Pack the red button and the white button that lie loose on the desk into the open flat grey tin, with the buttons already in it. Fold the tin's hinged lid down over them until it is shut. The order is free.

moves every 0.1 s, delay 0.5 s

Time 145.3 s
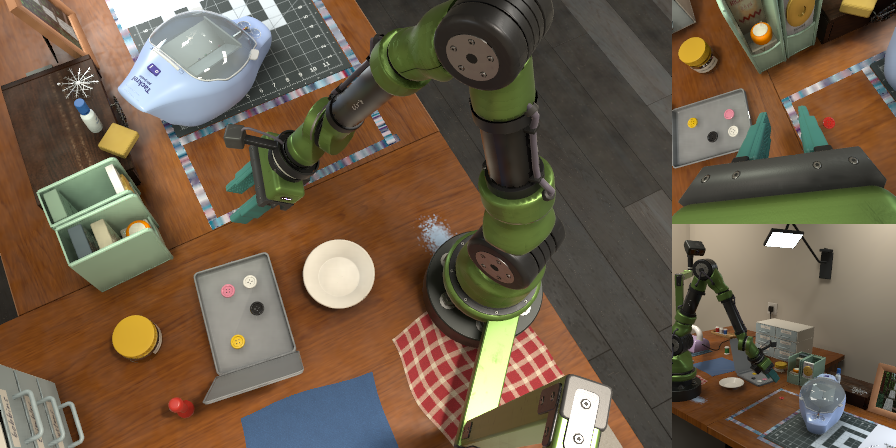C568 R461711347436576489484500599040e531600333

hold
hold
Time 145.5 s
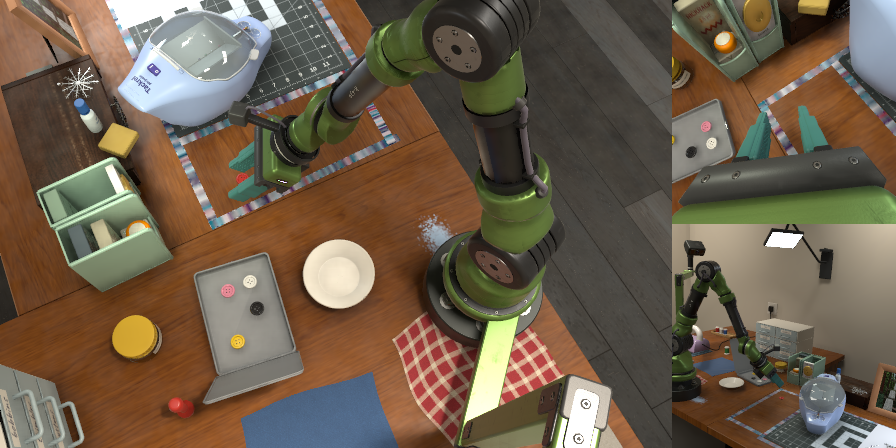C568 R460713357434575498498501600040e529601336

R496508499
R493515499e486510510
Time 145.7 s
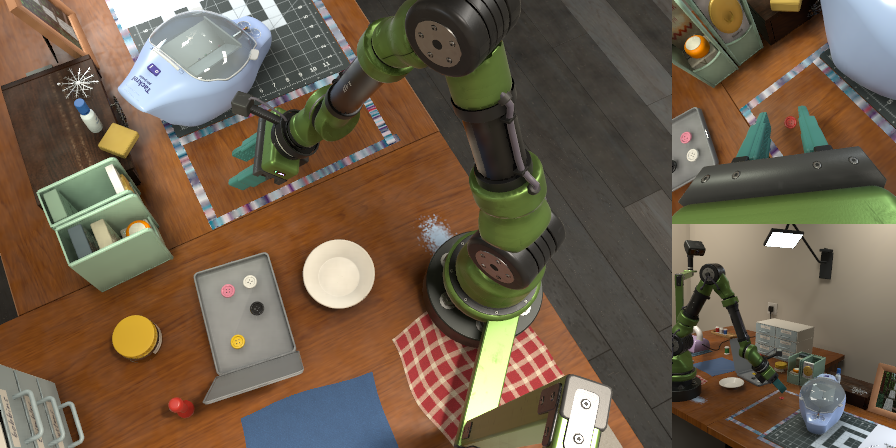C568 R460716362434575503505500600040e526603338

R494516500
R497513500
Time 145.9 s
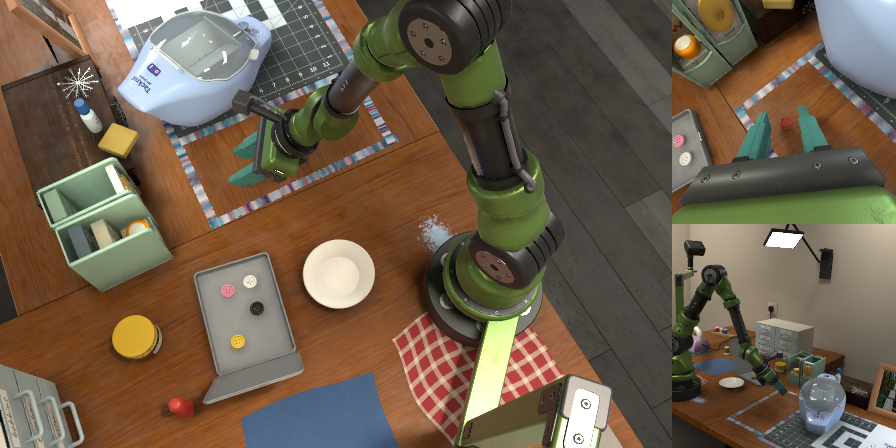C568 R460717363434575504506500600040e525604339

R499508500
hold
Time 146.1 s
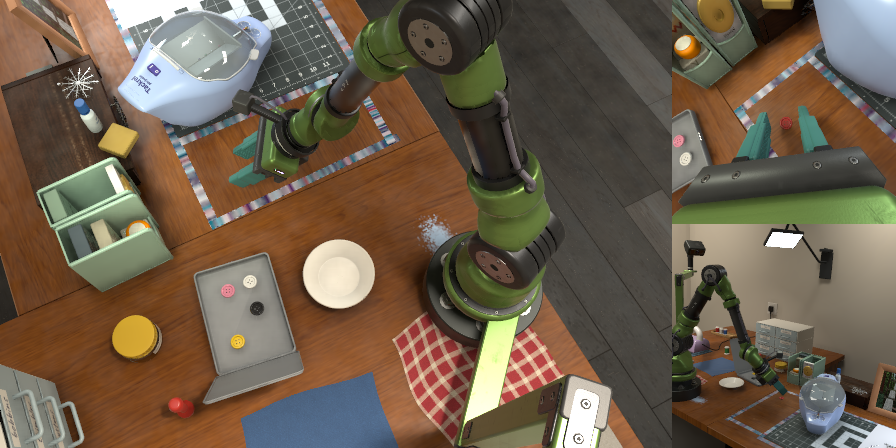C568 R460717363434575504506500600040e525604339

hold
R500500500500500500474
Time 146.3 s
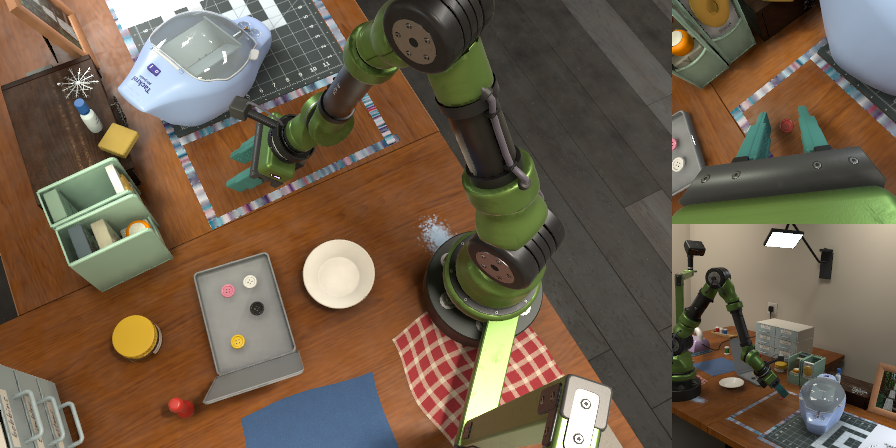C568 R458722363434575504506500600040e521607342

hold
hold
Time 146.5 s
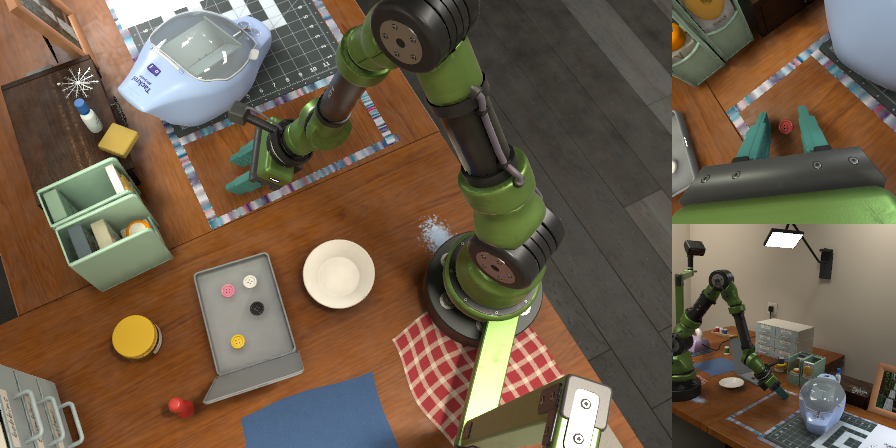C568 R458723363434575504506500600040e519608342

hold
hold
hold
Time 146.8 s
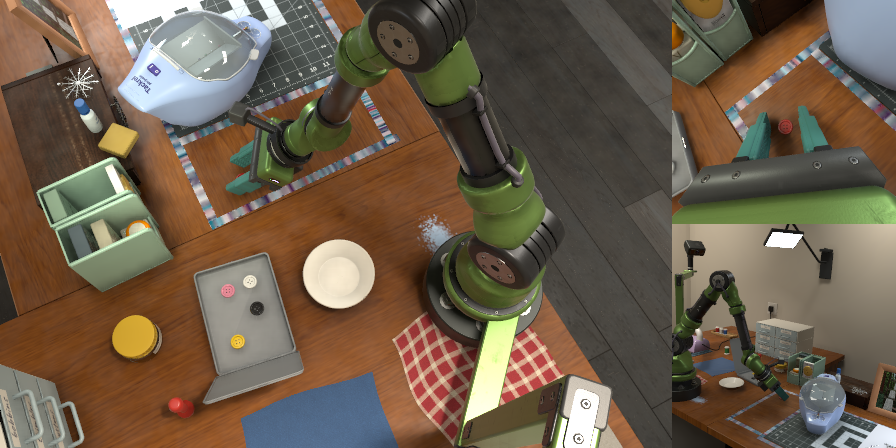C568 R458724363434575504506500600040e519608343

hold
R500500500500500500492
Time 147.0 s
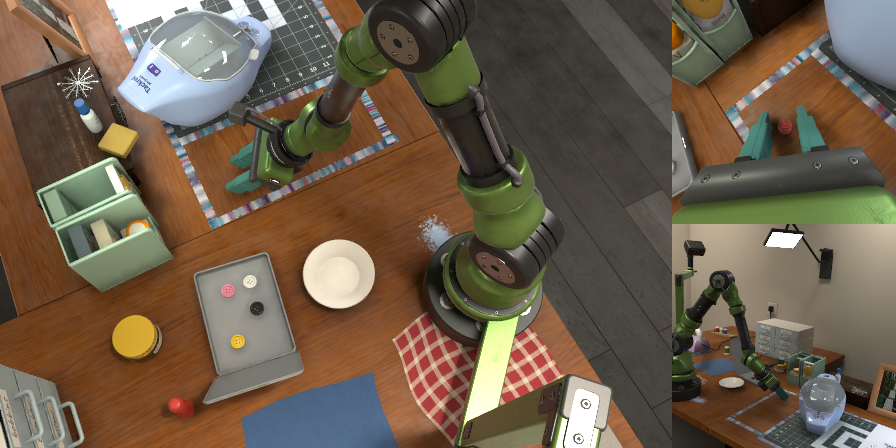C568 R458724363434575504506500600029e519608343

hold
hold
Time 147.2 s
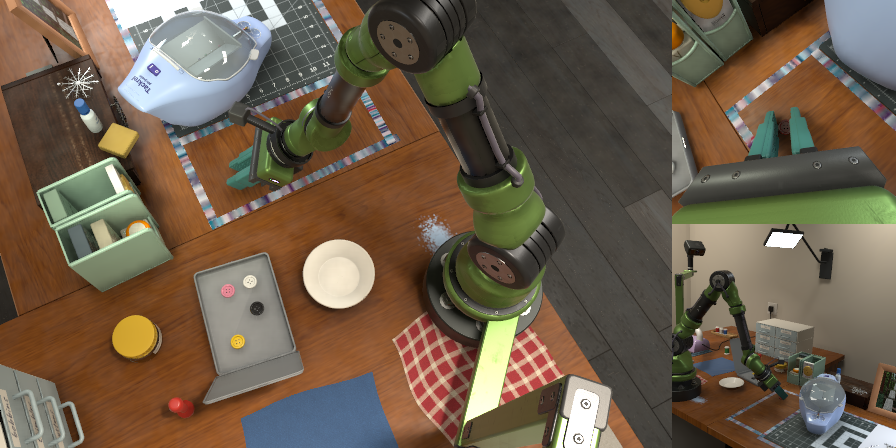C568 R458724363434575504506500600020e519608343

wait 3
R500490497500499500500
R500481492500497500500
R499477478500493500500
R498477463500487500500
R498481454500484500500
R498488451500483500500
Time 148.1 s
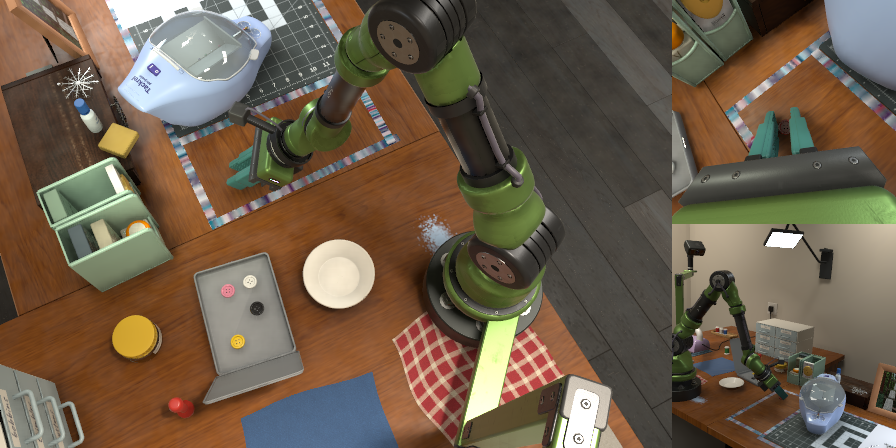C568 R458722362434575504505500600020e520607342

R497493449499482500500
R498496450499482500500
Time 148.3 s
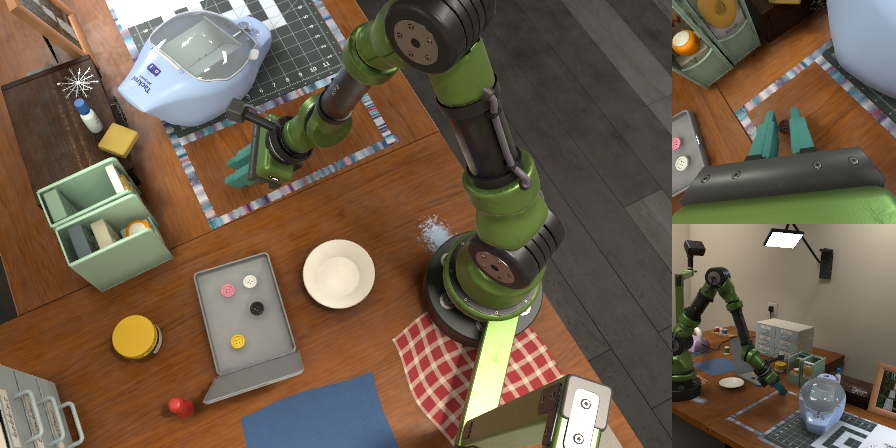C568 R458718360434575502503500600020e522606341

R498499450500482500500
R498502450500482500500
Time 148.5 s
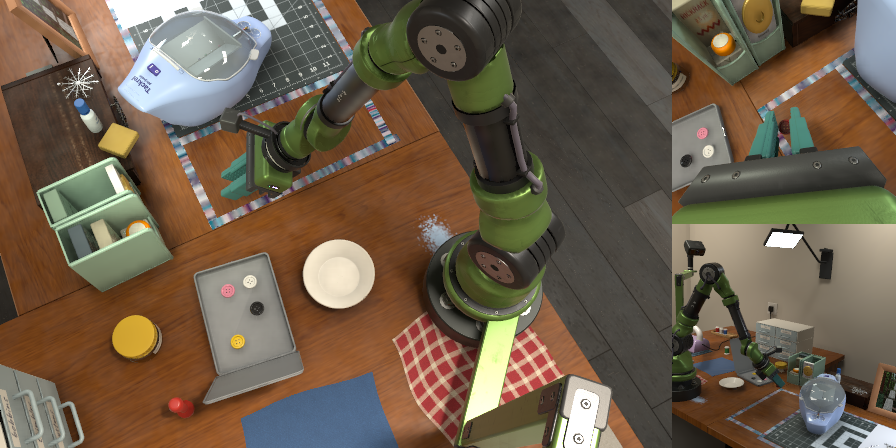C568 R457713351434575495492499600020e526602336

R498505451499483500500
R499508454499484500500
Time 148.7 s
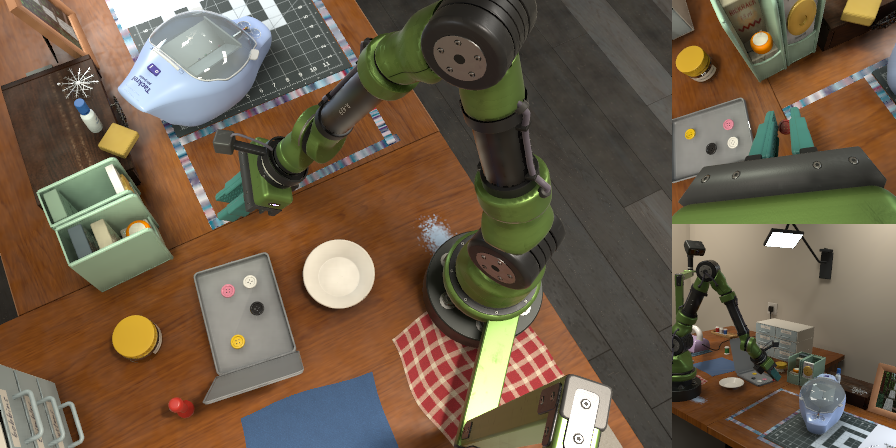C568 R457711337436575484476500597020e529600332

R499511466500488500500e485507504
R499511479500492500500
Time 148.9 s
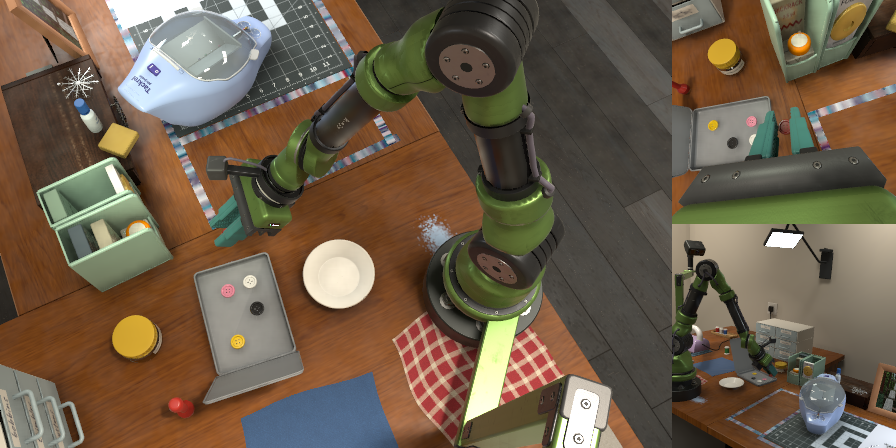C568 R456710329438575478466500594020e529600331

R500507491
hold
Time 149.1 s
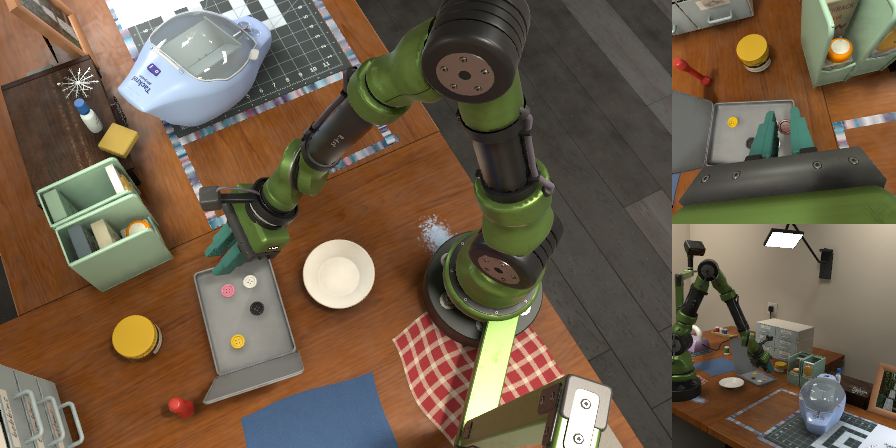C568 R456711318441575470454500589020e528600329

hold
R500500500500500500500
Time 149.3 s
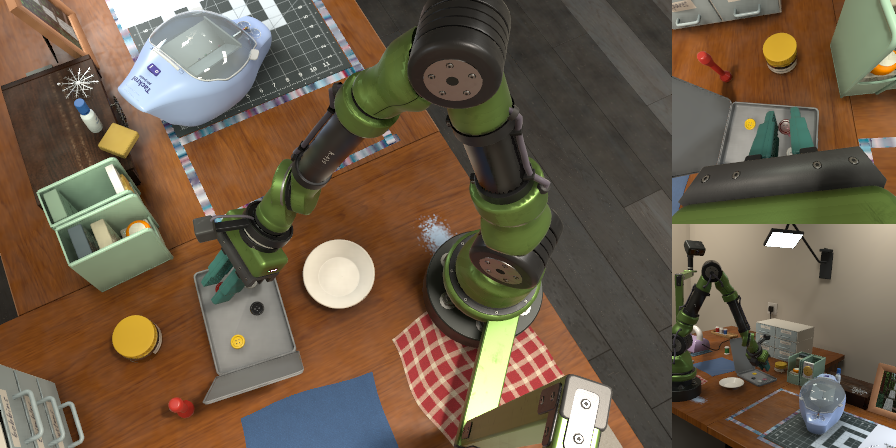C568 R456713308446575463444500583020e525601329

R499501500
R499508500
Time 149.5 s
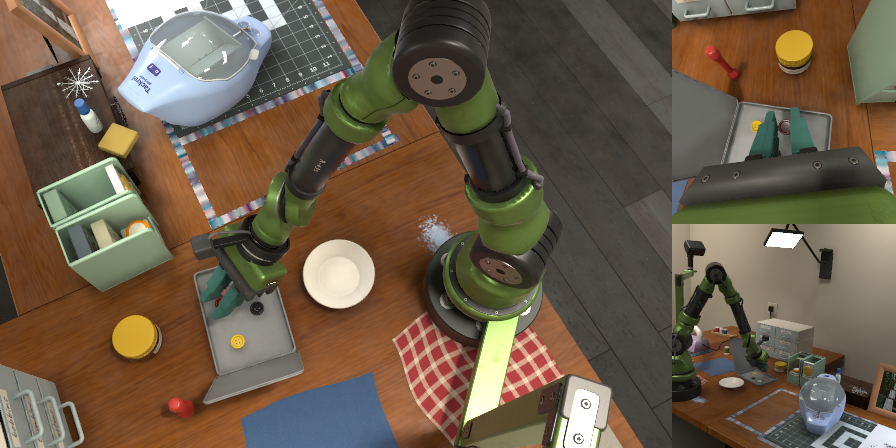C568 R455716305447575460440500580020e521603330

R500515500
R500516500
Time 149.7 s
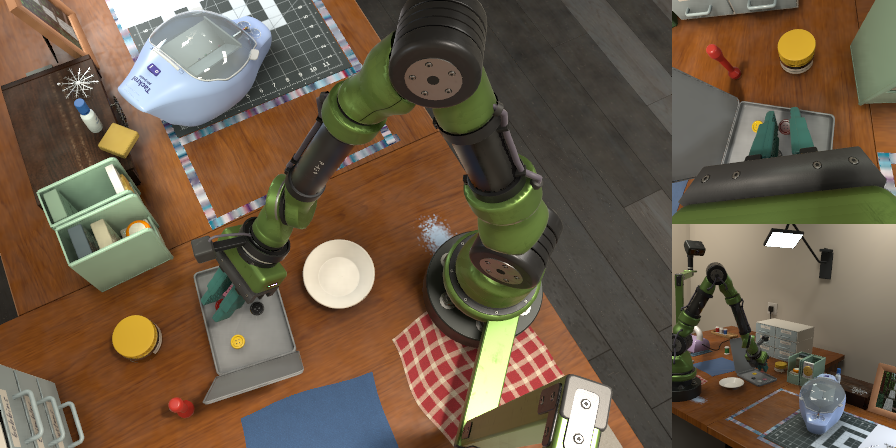C568 R456716305447575460440500580020e521603330

R500512501
R500507501
R500503500500500500510
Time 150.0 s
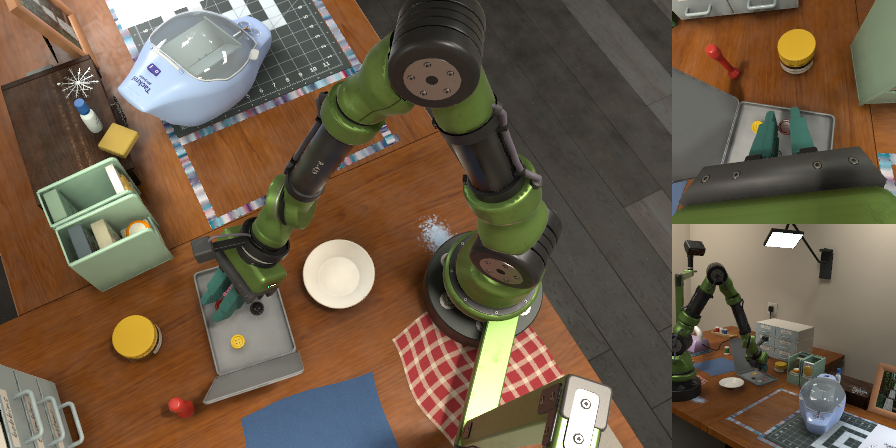C568 R455716305447575460440500580020e521603330

R500500500500500500509
hold
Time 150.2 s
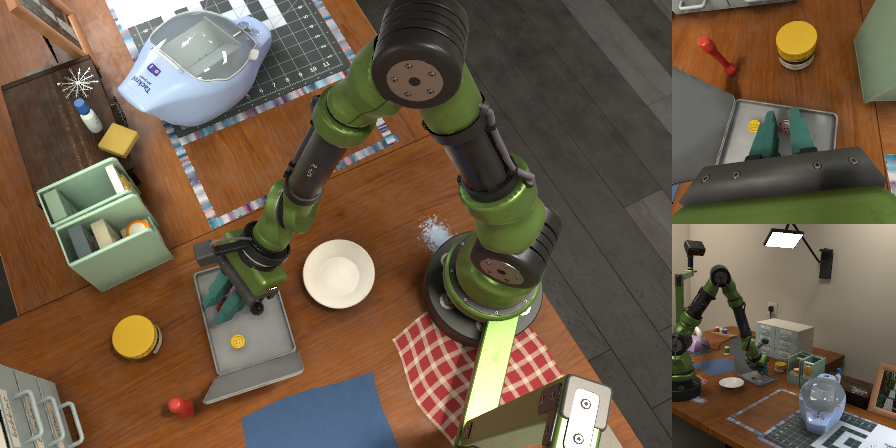C568 R455721305447575460440500580020e516606332

hold
hold
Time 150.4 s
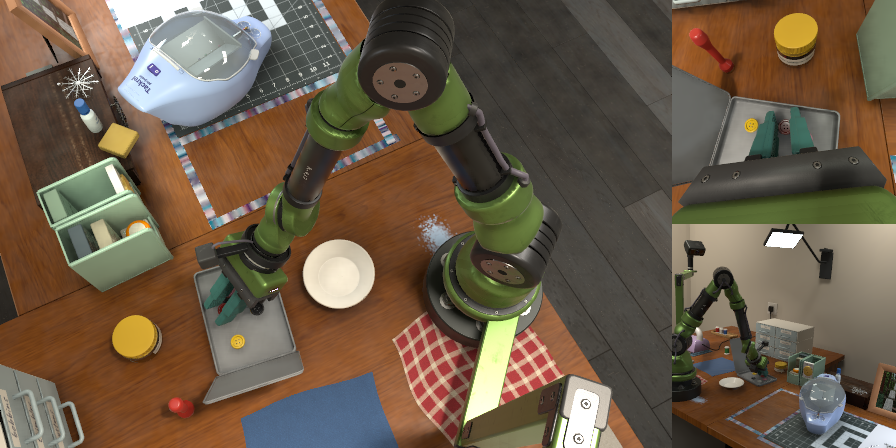C568 R455722305447575460440500580020e515607332

hold
hold
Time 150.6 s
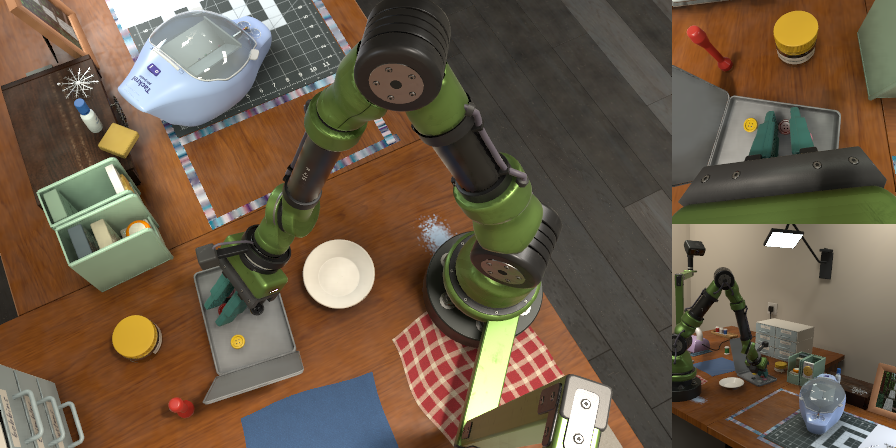C568 R455723305447575460440500580020e514607332

hold
R501491499
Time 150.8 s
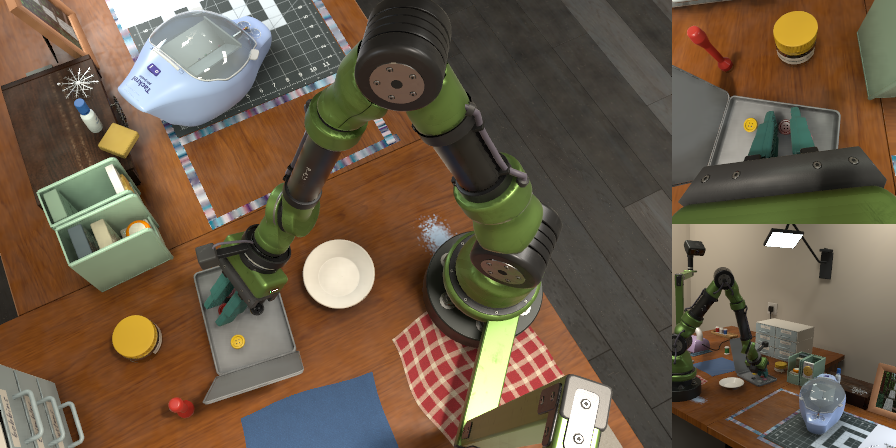C568 R455722305447575460440500580028e514607332

R502480497500501499512
R507469493499502498500
R511461489498503497500
R514458485497504495500
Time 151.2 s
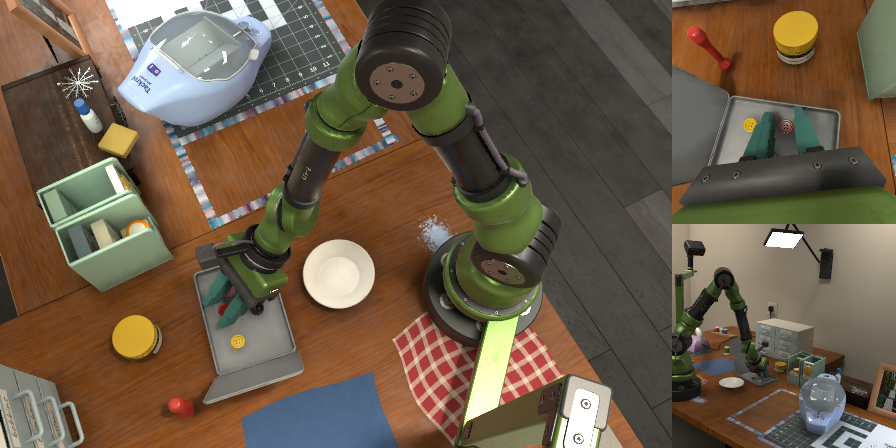C568 R455722305447575460440500580029e514607332

R516458482497505494500
R518459479497506494500
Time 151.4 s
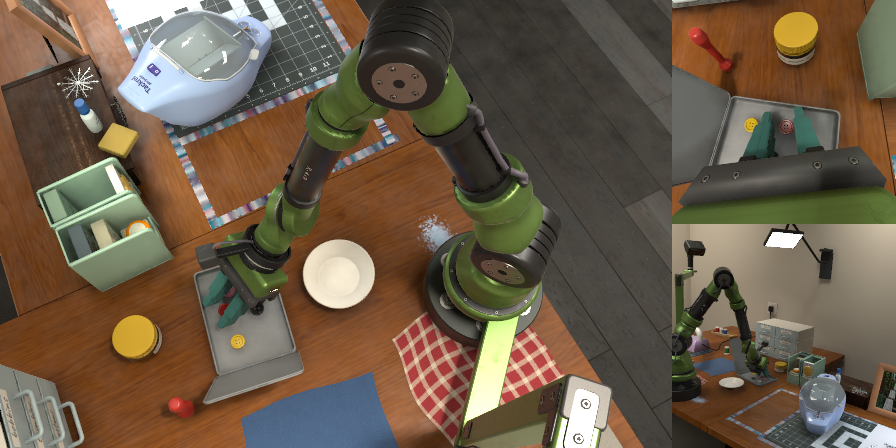C568 R456721305447575460440500580029e516606332

R519461476496507493500
R519463473496508492500
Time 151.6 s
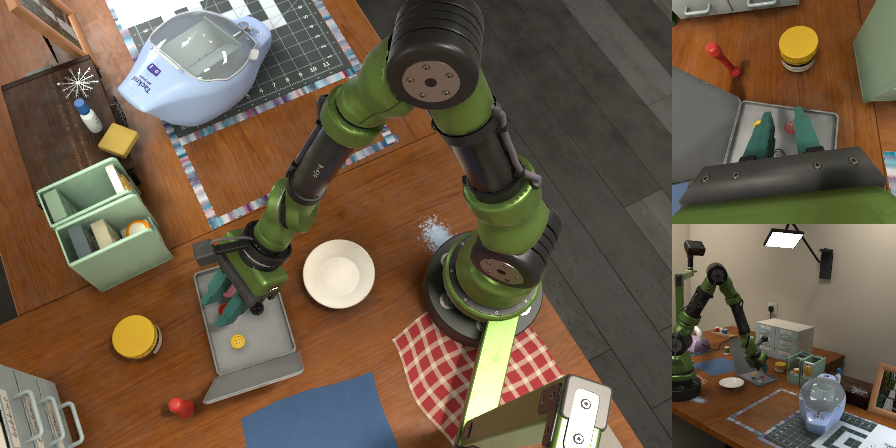C568 R457714303448576461441501581029e523602329

R519466471496509492500
R519473467496509491500
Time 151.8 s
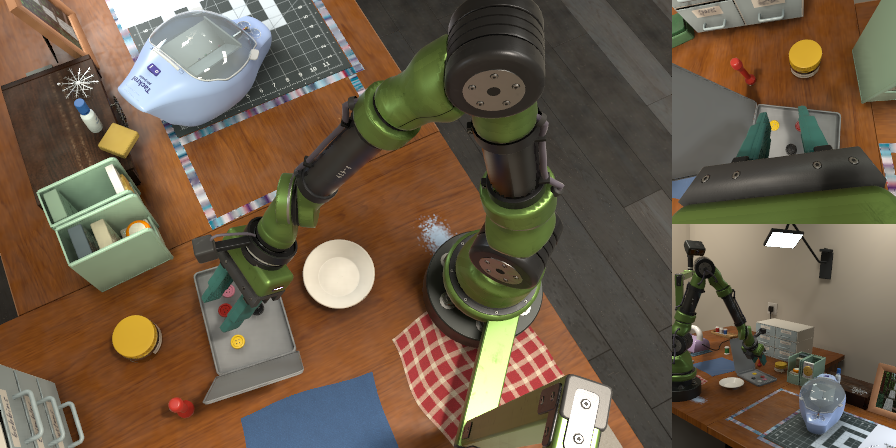C568 R460705300449576461444505582041e534597323

R519483464496509491500e528508478
R515501470497507494500
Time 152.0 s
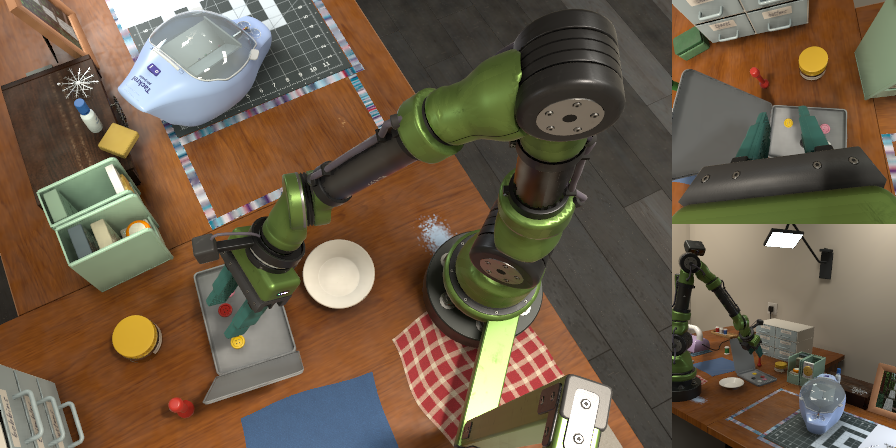C568 R465694295451578462449509585041e551594312

R511517481498503497500
R507521491
